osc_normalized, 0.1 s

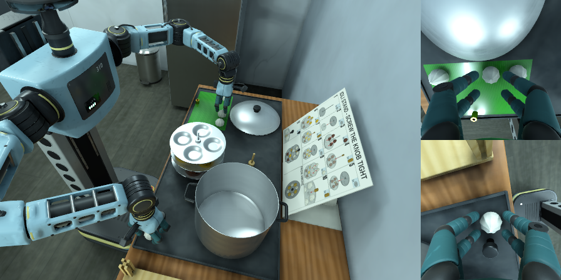R 419 -304 832, 0 0 -100, -98 18 0, 38, tips 18 -27 131, 19 27 131, -19 27 131, -19 -27 131. L 496 293 865, 0 0 -100, 0 -100 0, 38, tips 19 27 131, 19 -28 131, -19 -27 131, -19 27 131. Base. Camera 630 -539 1556, -14 66 -74, 96 27 5

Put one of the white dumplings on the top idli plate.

[0.000, 0.000, -0.002, 0.000, 0.000, 0.000, 0.33, 0.000, 0.000, 0.000, 0.000, 0.000, 0.000, 0.000, 0.000, 0.000, 0.000, 0.000, 0.000, 0.000, 0.000, 0.000, 0.000, 0.000, 0.000, 0.33, 0.000, 0.000, 0.000, 0.000, 0.000, 0.000, 0.000, 0.000, 0.000, 0.000, 0.000, 0.000, 0.000, 0.000, 0.000]
